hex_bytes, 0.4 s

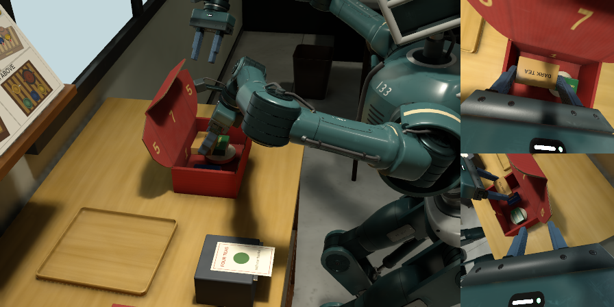R -88 624 1357, -27 79 -55, -88 3 47, 42. L -74 730 1117, -48 87 8, 19 1 98, 80. Base. Camera 1644, -2 57 82, 100 3 0

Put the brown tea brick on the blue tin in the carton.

8008008008008008009DD71281C98A800800800546800800800
